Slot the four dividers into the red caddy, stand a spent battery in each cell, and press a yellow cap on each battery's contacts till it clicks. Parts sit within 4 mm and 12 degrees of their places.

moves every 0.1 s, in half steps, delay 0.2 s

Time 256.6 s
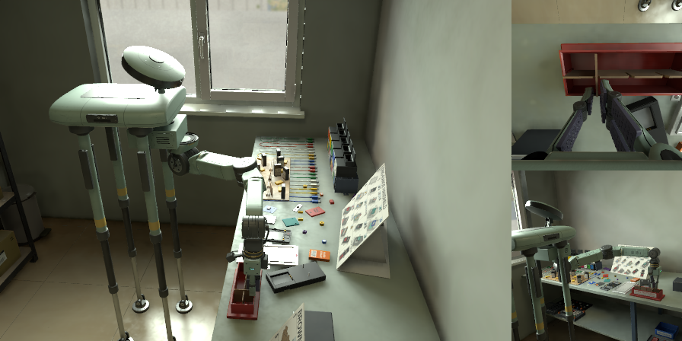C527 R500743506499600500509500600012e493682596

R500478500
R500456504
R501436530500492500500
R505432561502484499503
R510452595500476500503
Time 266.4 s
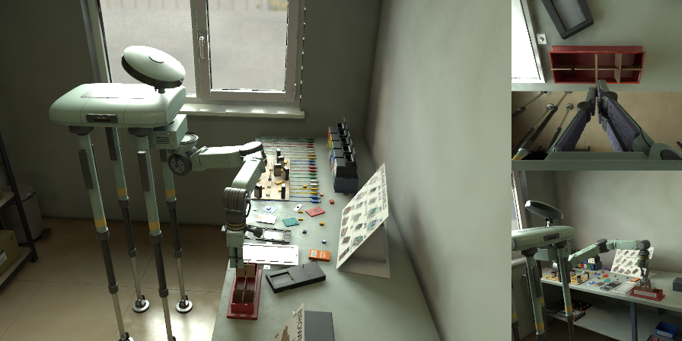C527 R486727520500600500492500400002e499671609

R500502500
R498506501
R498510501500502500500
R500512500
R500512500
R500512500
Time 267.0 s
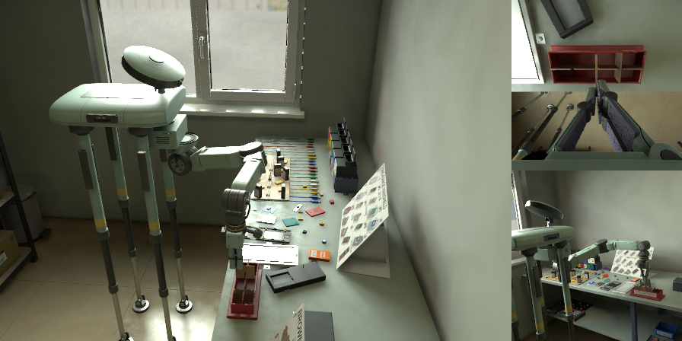C527 R486729520500600500491500400002e500672609

R500510500
R500510500
R500510500
R500512500
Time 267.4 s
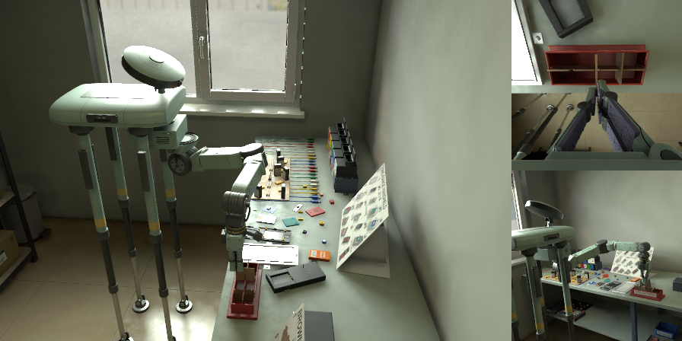C527 R486731520500600500491500400002e500673609

R500512500
R500512500
R500512500
R500514500
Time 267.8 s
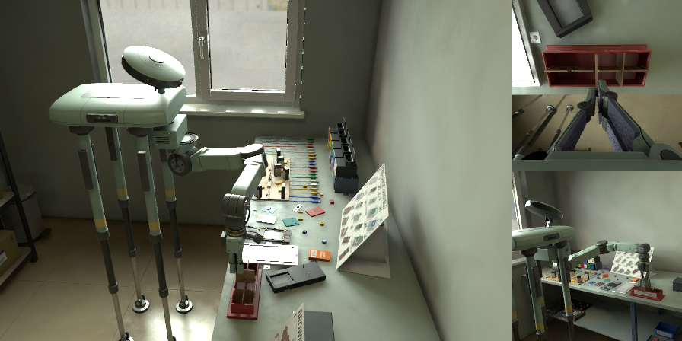C527 R486733520500600500491500400002e500674609

R500512500
R503510501
R503512501
R500512500
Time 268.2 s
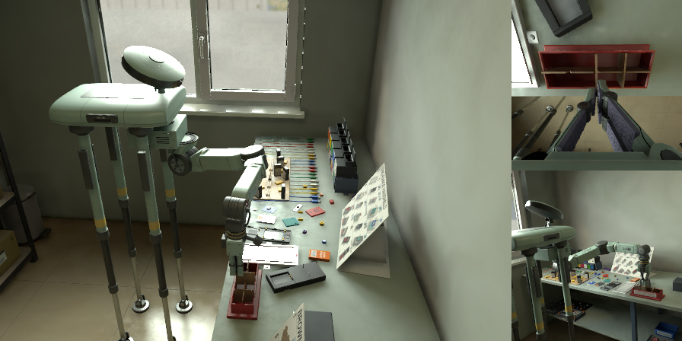C527 R486736520500600500491500400002e501675609

R500512500
R500510500
R500510500
R500510500
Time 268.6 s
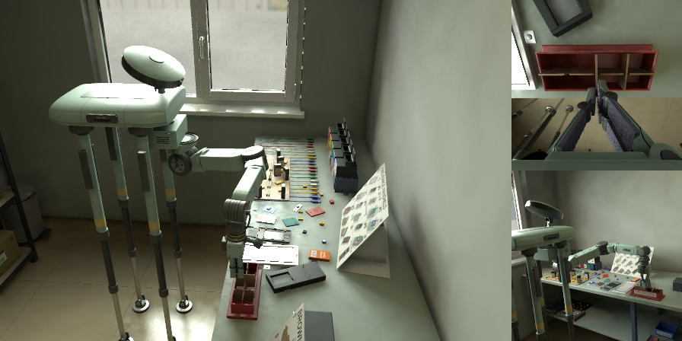C527 R486738520500600500491500400002e501676609

R500512500
R500512500
R500512500
R500512500
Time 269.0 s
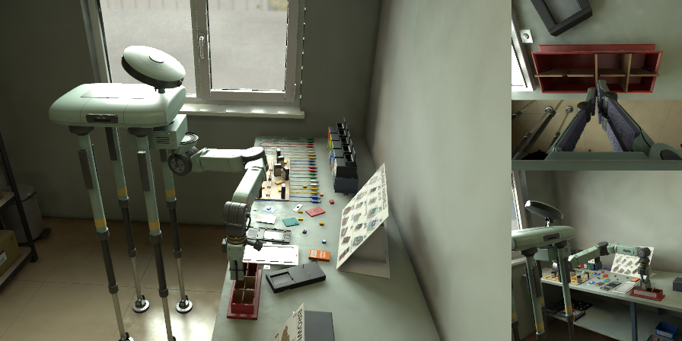C527 R487740520500600500491500400002e501677609

R500512500
R500510500
R500510500
R500512500
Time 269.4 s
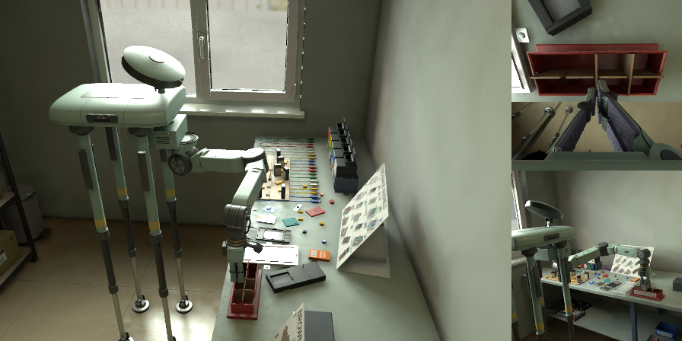C527 R487743520500600500491500400002e501678609

R500514500
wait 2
R500508500
R500502500
hold
R500502500500500500510
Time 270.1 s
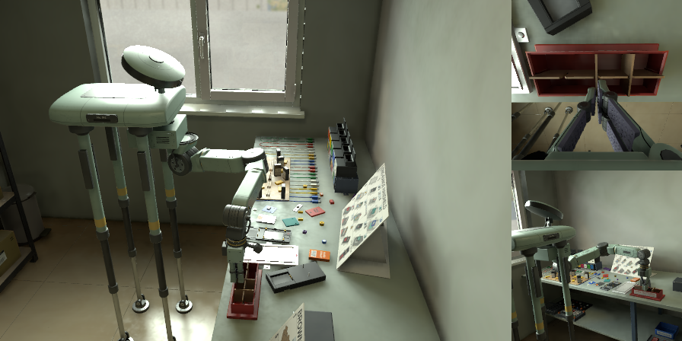C527 R486743520500600500491500400002e501678609

R500502500500500500506
hold
hold
hold
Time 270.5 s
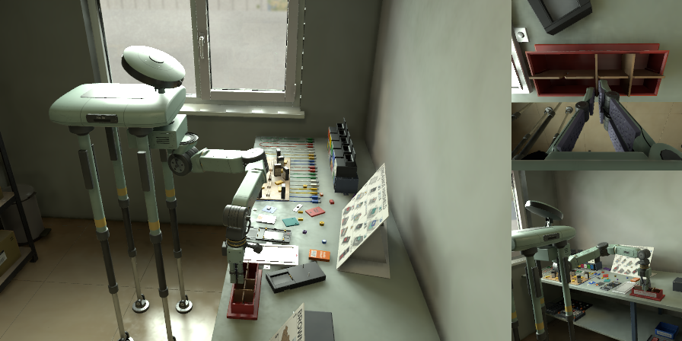C527 R486743520500600500491500400012e502678609

hold
R500480500
R500458504
R503436525500494500500
R509432555500486500503
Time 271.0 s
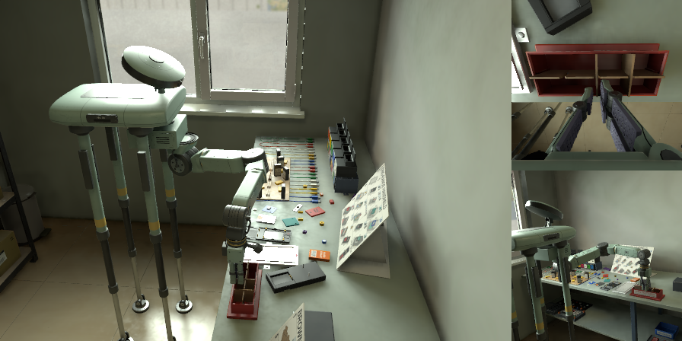C527 R487740520500600500491500400012e501676609

R514452589500480500500
R516482616501478502500
R518496628503474501500e533486622
R518500633503472501500
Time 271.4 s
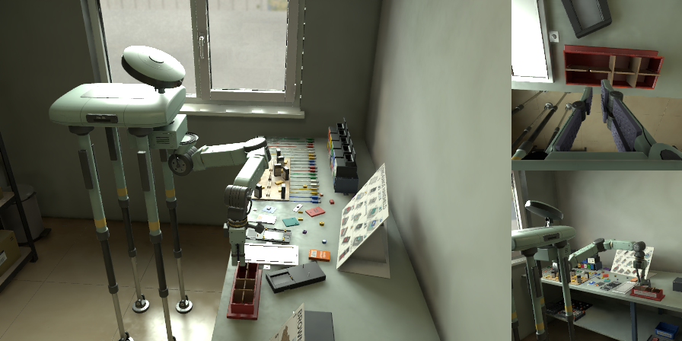C527 R488729534500600499502499400015e506668627

R517500631503470501500
R518500633503466501500e505494633
R517500631501466502500e504524630
R517502631501464502500e494530633
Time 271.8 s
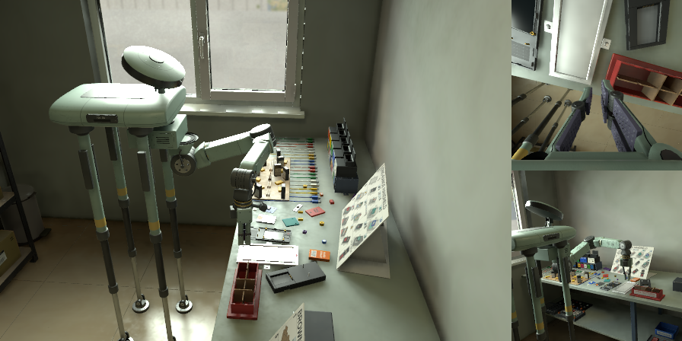C527 R493728566500600500526499404015e510666655

R518502633503462501500
R519500635503462501500
R518500633503462501500
R519500630503462501500e435506631
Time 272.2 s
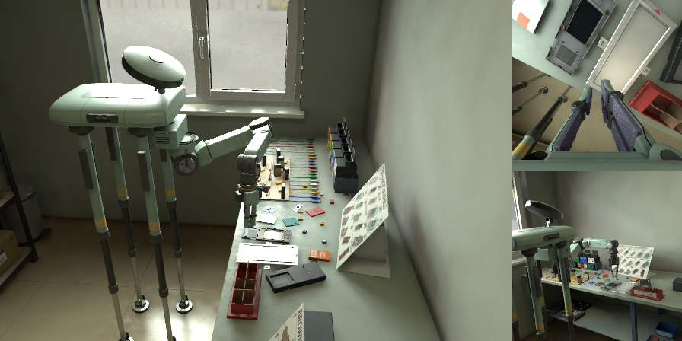C527 R496728591500600499548499412015e505669685

R518500633503462501500e424514629
R518500633501462502500e412518621
R519500635502460499500e395506615
R518500633502462499500e386498599
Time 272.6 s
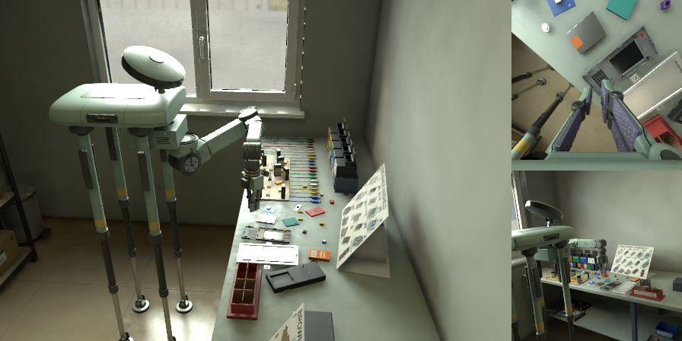C527 R499728619500600500570500429015e488671712

R518500633503462501500
R518500633501464502500
R519502630500466500500
R520500632502468499500e394524548
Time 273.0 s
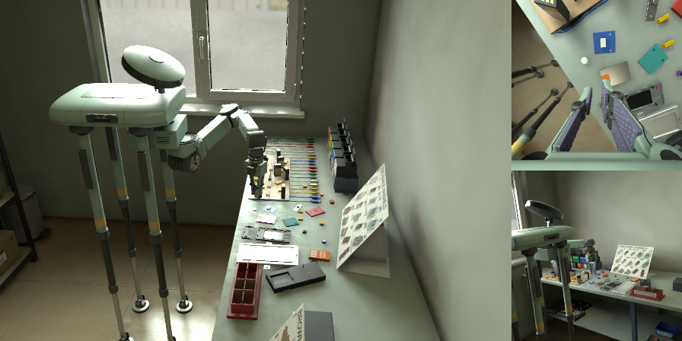C527 R503728647500600500587500451015e463673731

R517500631503470501500e406524535
R520500632503472501500
R520500634502472499500
R518500628502476499500
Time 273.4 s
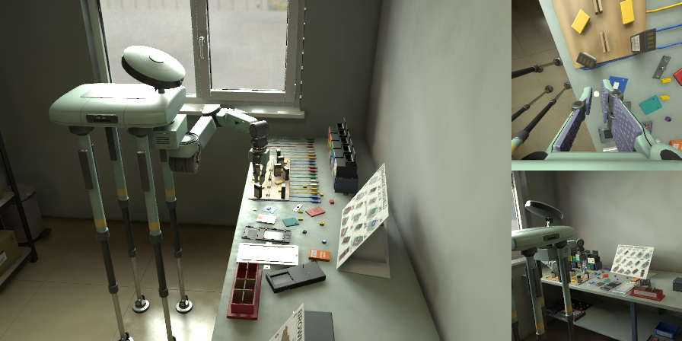C527 R507728679500600500597500476015e442678740

R518500628502480499500
R515504621502488499500
R514514600502494499500e476524505
R511526571e489526504
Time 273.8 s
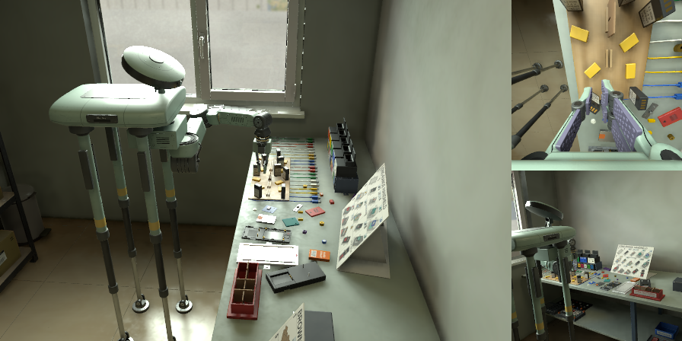C527 R510728703500600500599500489015e429681742

R508530542
R505524517
R501514504
hold
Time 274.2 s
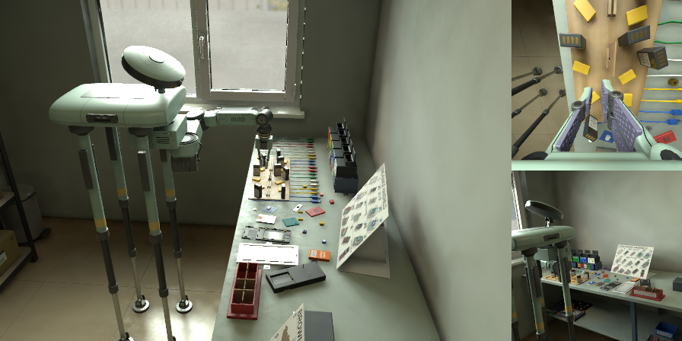C527 R512733716500600500600500491015e427685743

hold
hold
hold
R512502504
R527506509500498500500
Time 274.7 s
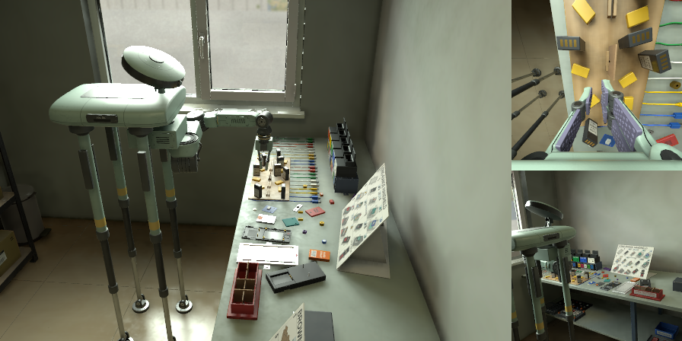C527 R512734716500600500600500491015e427685743

R537514513
R538522515
R525532509
R512538504
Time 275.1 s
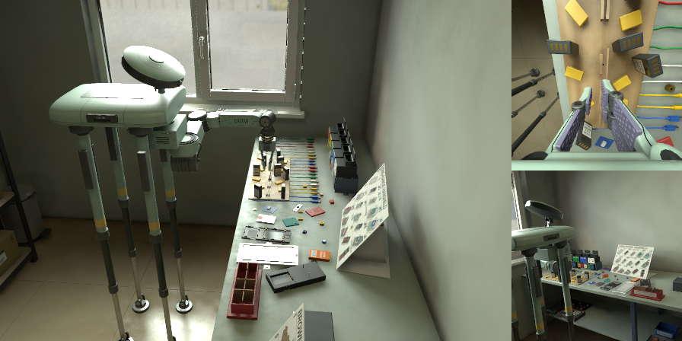C527 R518736718500600500600500492015e433686743

R503530501
R500520500
hold
hold
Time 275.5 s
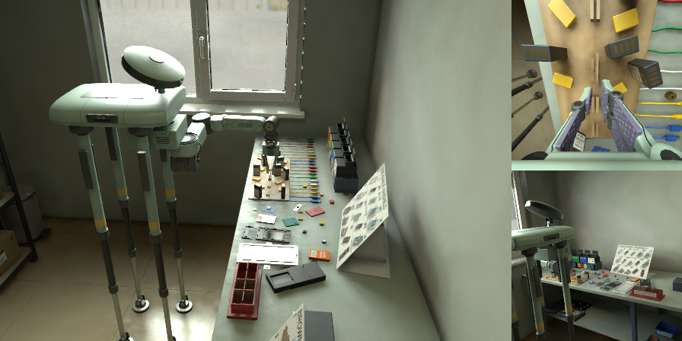C527 R521743719500600500600500492015e434689743

hold
R500500500500500500485
hold
hold
hold
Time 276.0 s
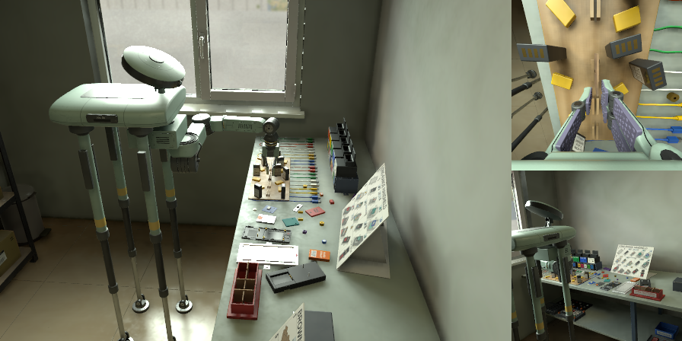C527 R521743719500600500600500492013e434690743

hold
hold
hold
hold
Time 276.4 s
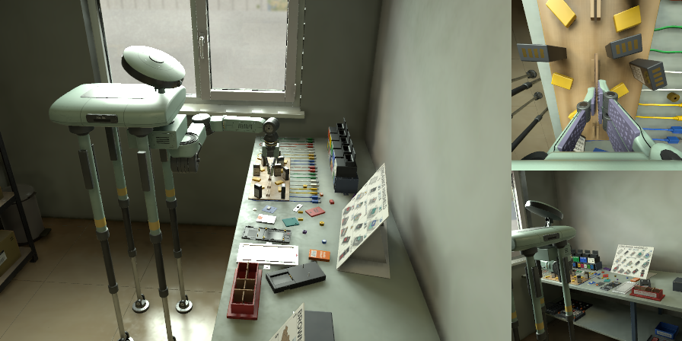C527 R521743719500600500600500491002e434690743

hold
hold
R500480500
R500458500
R500428500
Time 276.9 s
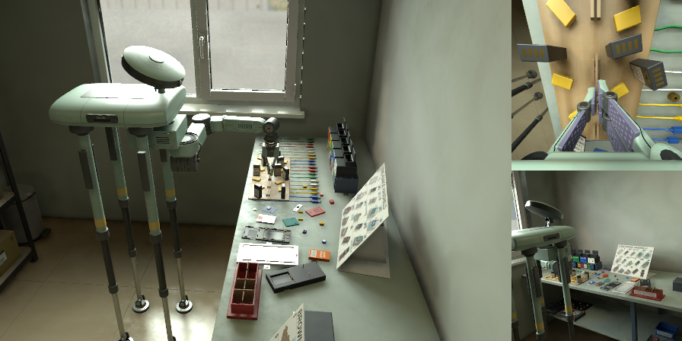C527 R520743719500600500600500491002e434689743

R499406492500504500500
R492414454500510500500e507430486
R484438412500518500500e509430484
R480470383501524502500e521458487
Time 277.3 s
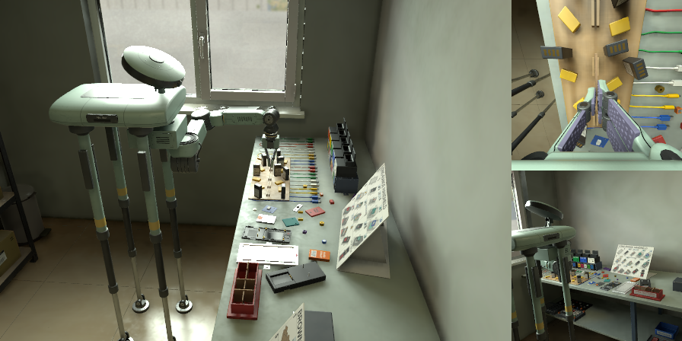C527 R520727718501600500599499490002e434678741

R477494376499526503500
R477502370498528501500
R477502370498530501500
R477504371498532501500
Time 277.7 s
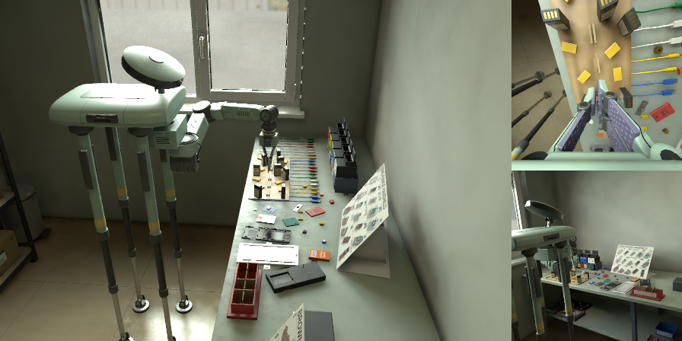C527 R516721693500600501596500472002e441671738

R477504370498536501500
R477502370498536501500e588504472
R477502370498536501500e599512463
R477504370498538501500e602500449
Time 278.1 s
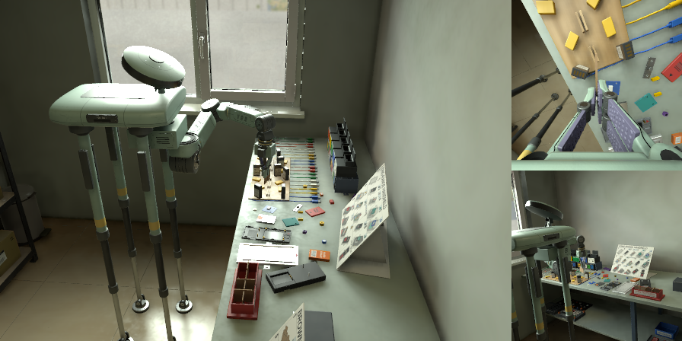C527 R511721665500600501586500450002e456669733

R476502368498540501500e603488434
R477502371498538501500
R477502370498538501500
R477502370498538501500
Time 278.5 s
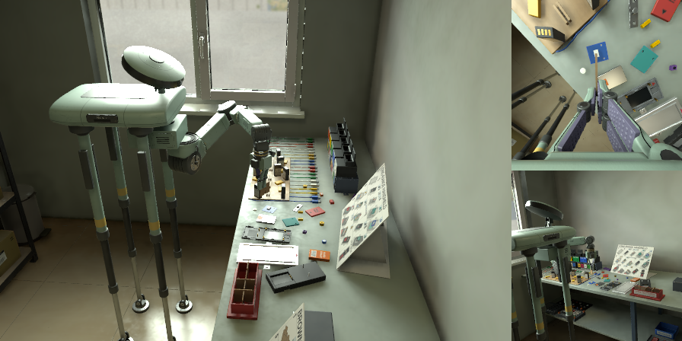C527 R506722637500600501569501428002e478666719

R478502369498538501500
R478502369497538499500e579496383
R479502371497538499500e575514378
R478502373498536501500e564518374
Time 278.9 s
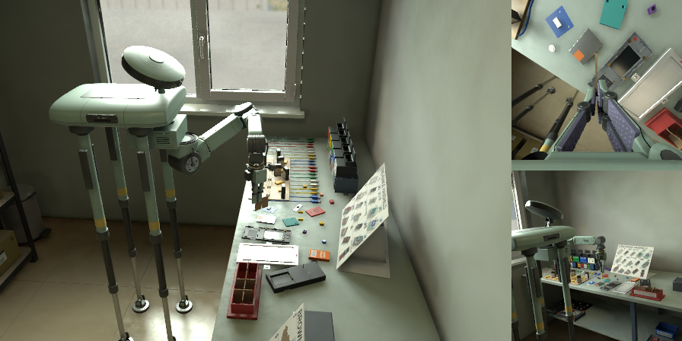C527 R501722609500600501546501411002e497663695

R477502371498534501500e548510371
R478502367497532499500e535506366
R479502371497530499500
R478502369497530499500
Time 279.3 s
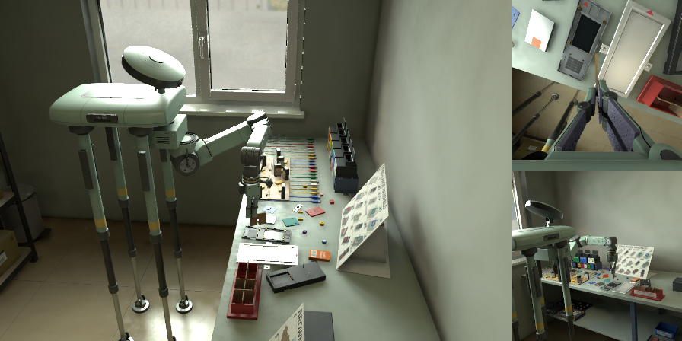C527 R496723581499600501521501402002e508665667

R479502371497528499500
R479502377497522499500
R481502381497518499500
R484506399497512499500
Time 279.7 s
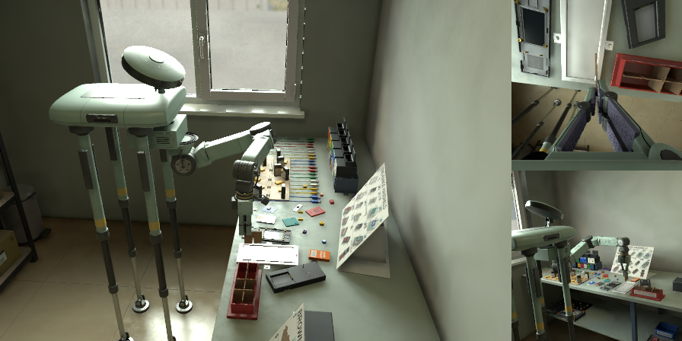C527 R491723554500600501500501400002e509666639

R488510421497506499500
R496514452
R500518478
R502514493500500500500
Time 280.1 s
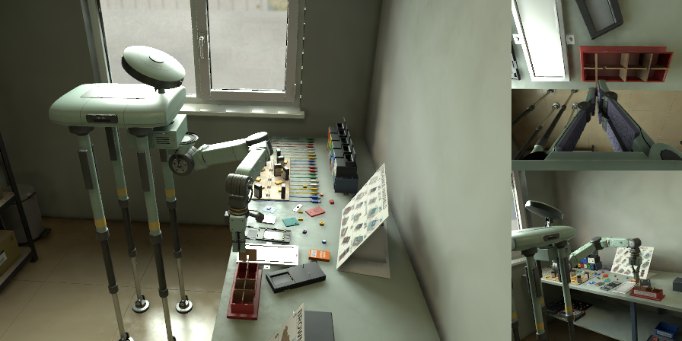C527 R487724534500600500492500400002e505668622

hold
hold
hold
hold
